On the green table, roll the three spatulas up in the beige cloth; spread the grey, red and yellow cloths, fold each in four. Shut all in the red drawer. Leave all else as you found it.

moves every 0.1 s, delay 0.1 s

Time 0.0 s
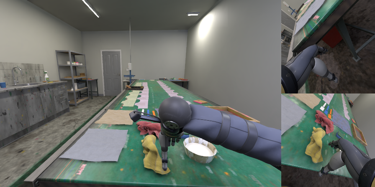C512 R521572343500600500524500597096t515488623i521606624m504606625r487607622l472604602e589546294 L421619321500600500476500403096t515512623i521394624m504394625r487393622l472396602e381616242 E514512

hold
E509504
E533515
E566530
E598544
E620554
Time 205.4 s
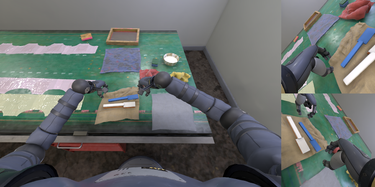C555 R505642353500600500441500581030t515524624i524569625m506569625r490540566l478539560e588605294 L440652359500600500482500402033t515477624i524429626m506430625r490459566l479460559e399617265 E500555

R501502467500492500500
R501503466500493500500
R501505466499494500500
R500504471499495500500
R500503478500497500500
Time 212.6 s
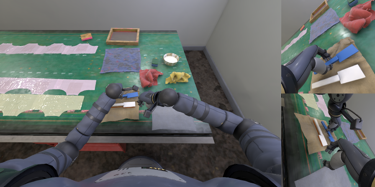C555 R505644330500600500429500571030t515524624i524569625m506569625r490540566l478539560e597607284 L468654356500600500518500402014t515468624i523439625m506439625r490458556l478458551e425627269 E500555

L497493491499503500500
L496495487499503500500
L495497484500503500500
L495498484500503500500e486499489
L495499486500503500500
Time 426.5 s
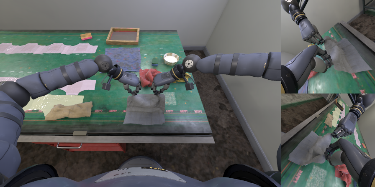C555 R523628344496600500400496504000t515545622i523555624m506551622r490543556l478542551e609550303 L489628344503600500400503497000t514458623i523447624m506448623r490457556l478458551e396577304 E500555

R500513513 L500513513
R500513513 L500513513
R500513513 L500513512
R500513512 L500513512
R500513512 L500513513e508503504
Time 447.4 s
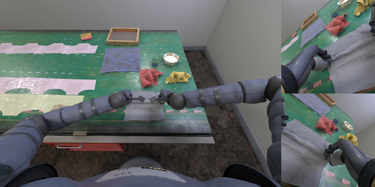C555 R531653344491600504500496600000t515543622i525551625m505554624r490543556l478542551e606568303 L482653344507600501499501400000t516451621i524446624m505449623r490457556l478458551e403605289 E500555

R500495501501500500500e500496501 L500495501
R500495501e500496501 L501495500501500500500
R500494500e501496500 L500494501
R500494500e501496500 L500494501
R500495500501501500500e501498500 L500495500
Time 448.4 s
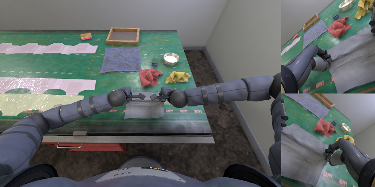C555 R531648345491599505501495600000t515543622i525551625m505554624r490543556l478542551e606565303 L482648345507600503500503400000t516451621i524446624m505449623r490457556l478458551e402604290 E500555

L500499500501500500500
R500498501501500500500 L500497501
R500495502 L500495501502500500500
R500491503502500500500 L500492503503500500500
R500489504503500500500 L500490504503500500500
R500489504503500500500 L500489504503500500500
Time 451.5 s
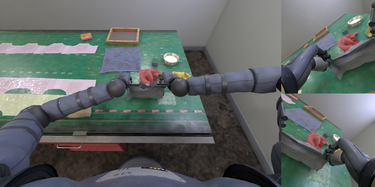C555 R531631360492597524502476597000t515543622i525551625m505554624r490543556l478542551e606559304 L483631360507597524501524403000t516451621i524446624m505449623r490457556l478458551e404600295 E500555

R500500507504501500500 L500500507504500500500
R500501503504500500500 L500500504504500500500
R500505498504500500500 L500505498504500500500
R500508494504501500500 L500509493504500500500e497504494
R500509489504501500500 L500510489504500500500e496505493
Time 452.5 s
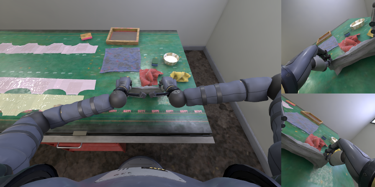C555 R531636358492592538504462593000t515543622i525550625m505554624r490543556l478542551e606567303 L482636357507592538502538408000t516451621i524446624m505449623r490457556l478458551e402604290 E500555

R500506484503500500500e499506499 L500506484502500500500
R499505484503500500500 L500505484502500500500
R500505485502501500500 L500506485503500500500
R500507485502501500500 L500506486503499500500
R500508486503500500500 L500507486503499500500
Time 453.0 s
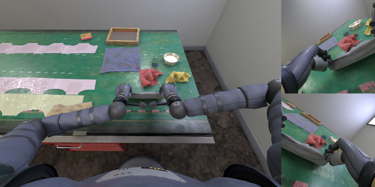C555 R531639349492590542504458591000t515543622i525550625m505554624r490543556l478542551e606571302 L482639349507590543502543410000t516451621i524446624m505449623r490457556l478458551e401607285 E500555

R500509487503500500500 L500509487503500500500
R500510488503500500500 L500510488503500500500e498503493
R499510488503500500500 L500511488502500500500
R500511488503500500500e495510499 L500511488502500500500
R500512488503501500500 L500511488503500500500
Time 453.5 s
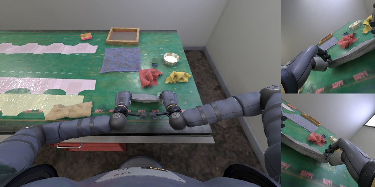C555 R530644342492588548504453588000t515543622i525550625m505554624r490543556l478542551e606578300 L482644342506588548503548412000t516451621i524446624m505449623r490457556l478458551e400610280 E500555

R500511489 L500512488503500500500
R500512488502500500500 L500512489503500500500
R500511489503500500500 L500511489
R500511488503500500500 L501511488502500500500
R500510488503500500500 L500510488503499500500
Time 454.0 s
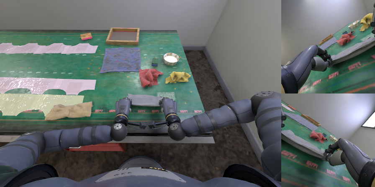C555 R530651336493585552505448585000t515543622i525550625m505554624r490543556l478542551e603585298 L482651336506585552503552414000t516451621i524446624m505449623r490457556l478458551e400614275 E500555

R500510488503500500500e501517489 L500510487503499500500
R500509487502500500500e501517488 L500509487503500500500
R501507486502500500500e499513491 L500507486502500500500
R500506486503500500500e500513489 L500506486502500500500
R499506486e501515486 L500506486502500500500
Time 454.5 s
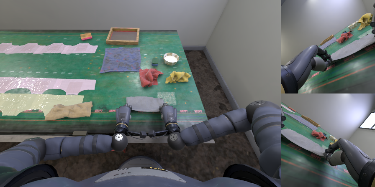C555 R531655329493582556505444583000t515543622i525550625m505554624r490543556l478542551e603592294 L482655329506582556504556417000t516451621i524446624m505449623r490457556l478458551e401617270 E500555

R500504488502501500500e501512489 L500504488502500500500
R501503491 L500503491
R500502495501500500500 L500502495501500500500
hold
hold
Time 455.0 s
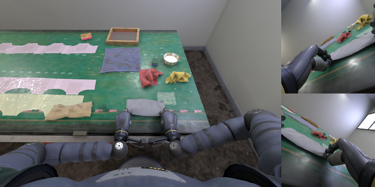C555 R530657324493580559506441581000t515543622i525550625m505554624r490543556l478542551e603598289 L482657323506581559503559419000t516451621i524446624m505449623r490457556l478458551e401618267 E500555

hold
Rt502512495i497493497m500494497r500499501 Lt501493497i498505498m500503499
Rt501500499i499503500m501503499r500498503l501499503 Lt500506501i500497500m501495501r500501502l500501501
Rt500486502i500514501m501512501r500497508l501498507 Lt500519503i501489501m501485502r500502507l500501504
Rt500481502i500518501m501515501r500499505l500499505 Lt499524504i501487501m501486502r500502505l501502505
Rt499483502i500515500r500499503l500499502 Lt499519503i500489501m500487502r500501503l500501503
Ri499507500r500500502l500500502 Lm500494501r500500502l500500502
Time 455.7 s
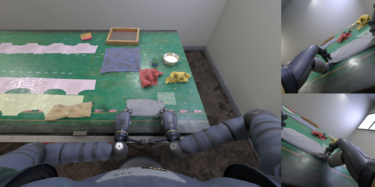C555 R530657324493580559506441581015t516533624i524562626m506564625r490541562l479540557e603598289 L482657323506581559504559419015t515466623i525436625m506437624r490459561l478460555e401618266 E500555

Li499498500r500500502l500500502
Rr500500502 Lr500500502
Rr500500502l500500501 Lt500503500r500500502l500500502
Rr500500502 Lr500500502
Rt500498501 Lr500500502
R500499500l501499501 L500499500t500503500l501501501
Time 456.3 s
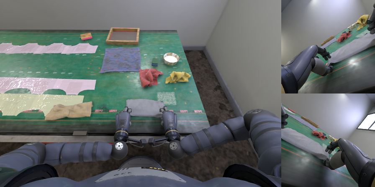C555 R530657324493580559506441581029t515525624i523569626m506569625r490540566l478540559e603598289 L482657323506580559504559419029t515474624i524431625m506431625r490460565l478460559e401618267 E500555

hold
R501499500t500498500 L499499500
Rt500498500 L499499500
R500499500 L500499501
Rt500500499 L500499501500499500500t500499500
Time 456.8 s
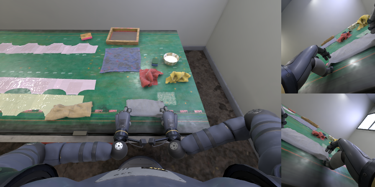C555 R531657324493581559506441581031t515524625i523569626m506570625r490540566l479539560e604597289 L482657323506581559503559419031t515477624i524431625m506431625r490460566l479461559e400618267 E500555

R500499500t500501500 L500499500
R500499500
hold
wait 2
R501495494498500499500t500492500i500507500m500507500e505501494 L500494494498501500500t500506500i500493500m500493500e498497502
R502489489497500499500e510501488 L499488489497501500500e495496501
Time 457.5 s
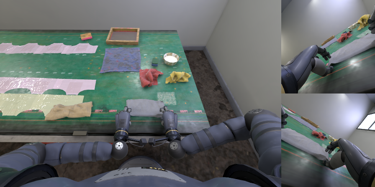C555 R531656323494581558505442581033t515523625i523571626m506571625r490540566l479539560e605597288 L482656322506581558504558418033t515477624i524429625m506429626r490460566l479461559e400618267 E500555

R503485490497500500500t500494500 L499485490497501501500i500495500
R505483495496499500500 L500485494495502501500
R507483500495498500500 L501484500494505501500
R509484505495498500500 L502485504494508501500
R512485509495497499500 L503486506494511501500
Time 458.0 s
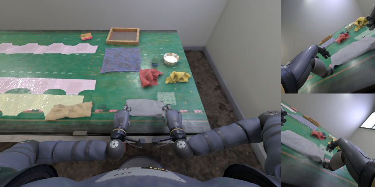C555 R534648320493585552504448586044t515517625i523576626m507576625r490540566l479539560e610593285 L482648320508586551498551414043t515482624i524424625m506424626r490460566l479461559e397615268 E500555

R514486510495496499500 L503486507494513501500
R515486510495495499500 L504486508494514501500e485477517
R516487511495495499500 L505487508494516502500e486475519
R516488512495495499500 L506489508494517503500e487475517
R516489513496495499500 L506491509495517503500e489475516
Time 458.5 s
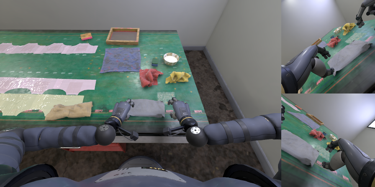C555 R542641326491590543495457590044t515517625i523576626m507576625r490540566l479539560e621579281 L485641323516591537473540413043t515482624i524424625m506424626r490460566l479461559e390604276 E500555

R515490513497495499500 L507492509495517503500
R514491512497495499500 L507495508495516503500
R512492511497495498500 L506497508495515503500
R511493511497496498500 L506498508496514503500
R510494511497497499500 L507499507496514503500
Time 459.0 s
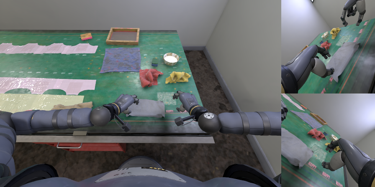C555 R549636332490593536485463592044t515517625i523576626m507576625r490540566l479539560e629567274 L489639328520595523445530422043t515482624i524424625m506424626r490460566l479461559e386592285 E500555

R509494511498496499500 L507501506496514503500
R509494511498496499500 L507501506497514503500
R509494511498496499500 L508501506497513504500
R510494511498496499500 L508502506497513504500
R509495511498496499500 L509503506498514504500e511477522
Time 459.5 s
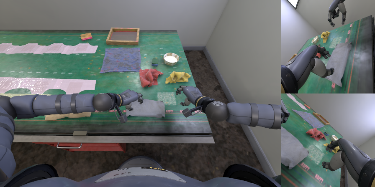C555 R554633338489595531478468592044t515517625i523576626m507576625r490540566l479539560e631561270 L493639331517598512424521438043t515482624i524424625m506424626r490460566l479461559e388582294 E500555

R508495511498497499500 L509504506498514504500
R508495511498497498500e500490502 L509505506498513504500
R508496511499496498500 L509506506498513504500
R507496511499496499500 L509507506498514504500
R508497511498496499500 L510507506498514504500
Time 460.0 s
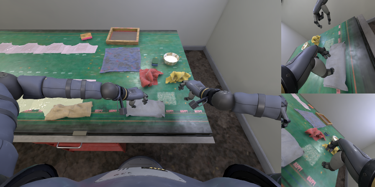C555 R559630344490596527470471591044t515517625i523576626m507576625r490540566l479539560e632556269 L498642334512599504409512460043t515482624i524424625m506424626r490460566l479461559e396569306 E500555

R507497511499496499500 L510508505499514504500
R506497512499497499500 L510510505500514504500
R506498512499497499500 L510512506500513504500e528489514
R505498512500496499500 L511512506500513503500e519510507
R504498511500496499500 L511513504499514503500e513519503
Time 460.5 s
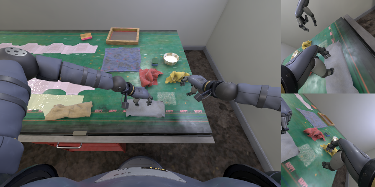C555 R563629351489597524463474589044t515517625i523576626m507576625r490540566l479539560e631552271 L504648337504600501401504487043t515482624i524424625m506424626r490460566l479461559e413559318 E500555

R503498510500497499500 L508512504500512503500
R503499507500498499500 L507509502500509502500
R502500503 L504505501
R501500501
hold
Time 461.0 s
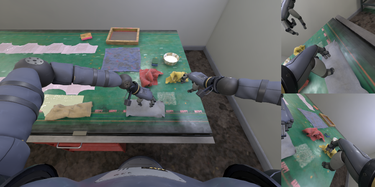C555 R564628354490597523460475588044t515517625i523576626m507576625r490540566l479539560e631551273 L507653338501600500400501501043t515482624i524424625m506424626r490460566l479461559e417566318 E500555

hold
hold
L500502500500501500500
L500504500
L500507500500501500500
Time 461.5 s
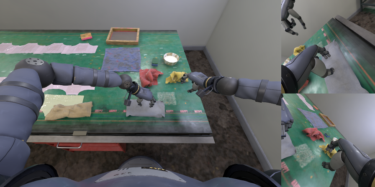C555 R564628355490597523460475588044t515517625i523576626m507576625r490540566l479539560e631551273 L507653338501600500400501501043t515482624i524424625m506424626r490460566l479461559e417566318 E500555

L499508500500502500500
L499509500500502500500
L499509501500502500500
L500507501
L500506500500501500500
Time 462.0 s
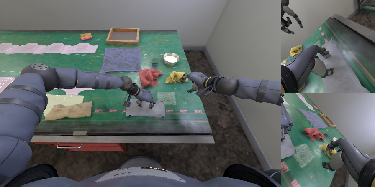C555 R564628354490597523460475588044t515517625i523576626m507576625r490540566l479539560e631551273 L507658339501600500400501505043t515482624i524424625m506424626r490460566l479461559e418571317 E500555

hold
hold
hold
L500501500
L500503500
L500504500
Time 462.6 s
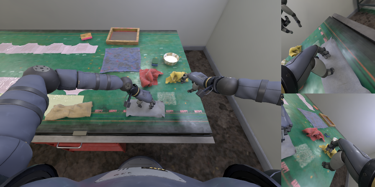C555 R564628355490597523460475588044t515517625i523576626m507576625r490540566l479539560e631551273 L507659339501600500400501505043t515482624i524424625m506424626r490460566l479461559e418572317 E500555

L500504500
L500504500
L499505500
hold
Lt500500501
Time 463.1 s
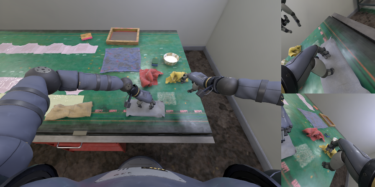C555 R564628355490597523460474588044t515517625i523576626m507576625r490540566l479539560e631551273 L507660339501600500400501505043t515482624i524425625m506424625r490460566l479461559e419574317 E500555

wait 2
Lt500492500i500508500m500508500
L497504500t500488500i500512500m500512500
L496505500t500487500i500512500m500512500
L497505500500500499500t500492498i500502499m500502499
L498505499t501483496i499506499m500505498r500500497l500500498
L498504499t501475493i499509497m500509496
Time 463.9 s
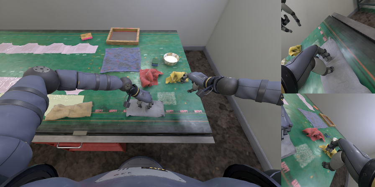C555 R564628355490597523460474588044t515517625i523576626m507576625r490540566l479539560e631551273 L506660340501600500400501505026t516476625i524436625m506436625r490460566l479461559e418573317 E500555

L498503500t502476493i499510497r500500497l501500497
L497503500t501487496i499507498m500506498r500500497
L496503500i499505499m500504499r500500497l501499498
L495503500t500497499i499504499m500503500r500500497l500500498
Lt500499500i500504499r500500497l500500498
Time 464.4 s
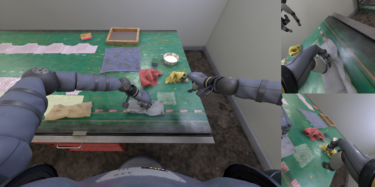C555 R564628355490597523460474588044t515517625i523576626m507576625r490540566l479539560e631551273 L505660339502600500400502505000t516456620i523442624m506443622r490460561l479460556e416574316 E500555

Lt500501501i500503500m500501500l500500498
Lt500504502i500502501m500500501r500499497l500499498
Lt500505502i500501501l500499498
L497504499t500505502m500499501r499498499l500499499
Lt500500501i500502500m500501500r499499501l500500501
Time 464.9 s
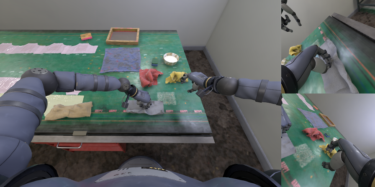C555 R564628355490597523460474588044t515517625i523576626m507576625r490540566l479539560e631551273 L504660339502600500400502505001t516459622i523443625m507443624r490459557l479460552e416574316 E500555

L496505499t501491497i499505498m499505498
Lt501484494i499509497m499508497r500499500l501500500
L495505499r500499499l500499499
L494505500r500499498l500499498
Lt501487495i498509497m500506497
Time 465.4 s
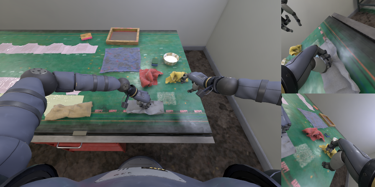C555 R564628355490597523460474588044t515517625i523576626m507576625r490540566l479539560e631551273 L504660339502600500400502505000t516457622i523444624m506446623r490458558l478459553e415574316 E500555

L495505499m500507497
L495506499
Lt501487494
Li499510497
L496505500r500499499
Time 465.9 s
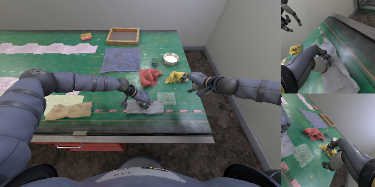C555 R564628355490597523460474588044t515517625i523576626m507576625r490540566l479539560e631551273 L503660339502600500400502505000t516457622i523444625m506446624r490457556l478458551e415574316 E500555

hold
Lt501486494m499508497
L496506499
hold
Lt501485494i498510496
hold
Lt501487495i498508497m500506497
L497506498t500500499i499497500m500496500r500502502l501501502
L497506497t499519502i500484501m501482501r500502507l500501503
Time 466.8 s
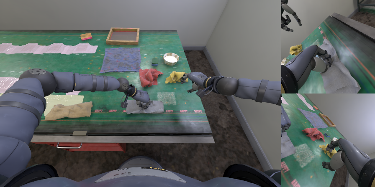C555 R564628355490597523460474588044t515517625i523576626m507576625r490540566l479539560e631551273 L503660339502600500400502505000t516457622i524445625m506446624r490457556l478458551e415574315 E500555

L498506497t499527502i500483500m500480501r500502506l500501505
L500505497t500527502i500475501m500478501l500501504
L501505497t500525501i500477501m500483501r500500502
L500506497t501522500i500482500m500487500r500500502l500500502
L499506497t502519500i500489499m500492500r500500502
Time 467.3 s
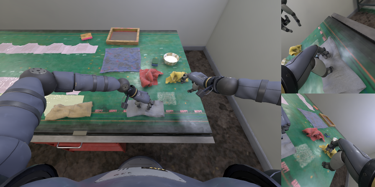C555 R564628355490597523460474588044t515517625i523576626m507576625r490540566l479539560e631551273 L504660338502600501400502505046t514481623i523420625m506420625r490459563l478460557e415574316 E500555

L498506497t502516500r500500502l501500502
L498505497t502502501i500500501m500499500r500501502l501501502
L498505497t502489500i500508501m500505500r500500499l501501500
L498504496t503480498i500513500m500510499r500500497l500500497
L499504496t504477497i500514500m500511499l501500497
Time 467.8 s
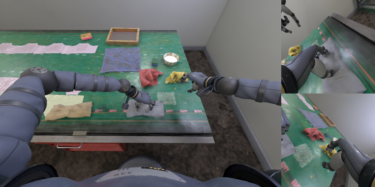C555 R564628355490597523460474588044t515517625i523576626m507576625r490540566l479539560e631551273 L504660338501600501400501505056t513486623i523414625m506416625r490460565l479461559e416573316 E500555

L500503496t503483497i500511499m500508499r500500497l501499497
L500503497t501494500m500505500r500500497l501499498
L500503497t500502502l500500498
L500502497t499505502i500504500m500501501r500500497l500500498
L500502497l500500498
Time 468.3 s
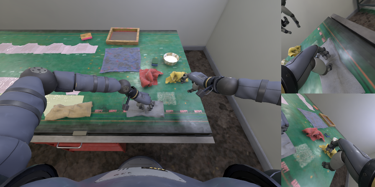C555 R564628355490597523460475588044t515517625i523576626m507576625r490540566l479539560e631551273 L505660336502600500400502505023t516465622i523426624m506429624r490459560l479460554e416573316 E500555

Lt500505502r500499499l500499499
L499503498l500499500
L499503498t500505502i501500501r500499502l500500502
Lr500500503l500501503
Lr500500503
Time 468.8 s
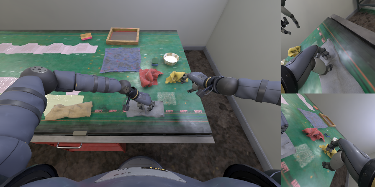C555 R564628355490597523460474588044t515517625i523576626m507576625r490540566l479539560e631551273 L505660336502600500400502505024t515468623i523429625m506429624r490459559l478459553e416573316 E500555

Lt500504501m500501501r500501503l501501502
Li501500500l501500502
Lt500505501i500499500m501500500
L498503497t500511501i500495500m500495500r500500502l500500502
L498503496t500519501i500489500m500489500
Lt501521501i500487500m500487500r500500502l500500502
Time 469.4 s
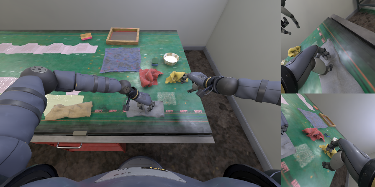C555 R564628355490597523460475588044t515517625i523576626m507576625r490540566l479539560e631551273 L506660335502600500400502505026t514469623i524428625m506429625r490460564l479460558e416573316 E500555

L498504497t501520500i500489500m500489500l500500501
L498504496t501517500i500495500m500494500
L498504496t502515500i500499500m500498500
L498503496t502513500
L498503496t503511500i500501500
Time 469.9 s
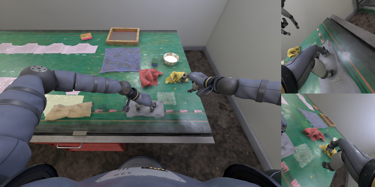C555 R564628355490597523460474588044t515517625i523576626m507576625r490540566l479539560e631551273 L506660334501600501400501505059t514489624i524415625m506415625r490460565l479461559e416572316 E500555

L498503496
L498503496m500500501
L498502496t502500500i500501500m500501500
L498502496t502491500i500503500m500503500r500500499l500500499
L499502496t501485500i500506500m500505499r500500497l501500497
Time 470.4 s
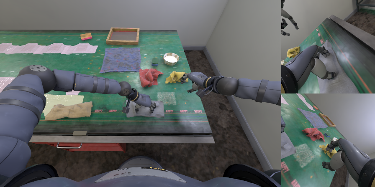C555 R564628355490597523460475588044t515517625i523576626m507576625r490540566l479539560e631551273 L505660332501600500400501505064t514496624i523417625m506416625r490460565l479461559e416571316 E500555

L499502496
Lt501491500i500504500m500504500r500500497l501499497
L500502499i500503500r500500497l500500498
Lt501497500m500502501l500500498
Lr499499498l500499499
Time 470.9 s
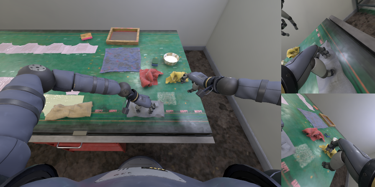C555 R564628355490597523460475588044t515517625i523576626m507576625r490540566l479539560e631551273 L505660332501600500400501505049t514486624i523422625m506422625r491460561l479460555e416571316 E500555

Lt501498500r499499500l500499500
Lr500499501l500500501
L500498500t501494500i500503500m500503500r500500502l500501502
L500494500500500501500t502487499i500506500m500506499r500500501l500501501
L501491500500499502500t502480497i499510499m500510498r500499498l500500499
L502490501499499502500t500502500i500498500m500499500r500501502l501500502
